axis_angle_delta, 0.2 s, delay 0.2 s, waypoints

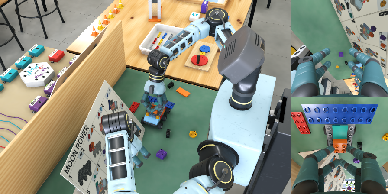R 393 -124 993, -1 33 -94, -100 1 1, 25, tips 19 -19 131, 19 22 132, -19 4 127, -19 -6 127. L 331 184 1095, -8 -25 -97, 95 -32 1, 43, tips 19 30 131, 19 -29 131, -19 -30 131, -19 30 131. Base. Camera 39 718 1973, 29 -64 -71, -92 -39 -3

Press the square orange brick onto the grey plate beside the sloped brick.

right position: -0.1 0.2 -0.8; rotation: -0.79 0.48 -0.39 0.1; gripper: 1.0; thumb: 0.0 2.5 -1.1; index: 0.0 -4.0 -2.2; middle: 0.0 -2.2 -1.4; ring: 0.0 2.1 -1.3
left position: 0.0 0.0 0.0; rotation: 0.18 0.09 0.98 0.5; gripper: 4.3; thumb: 0.0 0.0 0.0; index: 0.0 0.0 0.0; middle: 0.0 0.1 0.0; ring: 0.0 0.0 0.0
base: 0.0 0.0 0.0
